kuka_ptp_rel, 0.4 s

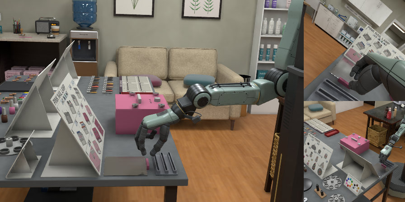R joints -104 7 84 -16 -43 21, -45 584 57, 0 22 -98, 0 98 22, 13, tips 19 40 149, 31 72 150, 9 72 150, -13 48 80. Torso joints 733. Base. Camera -1228 698 577, 96 -10 -27, -9 -100 4

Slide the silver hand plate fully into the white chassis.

PTP_REL {A1 -1.33, A2 0.28, A3 -4.41, A4 -3.47, A5 4.43, A6 4.29}
GRIP(12.4)
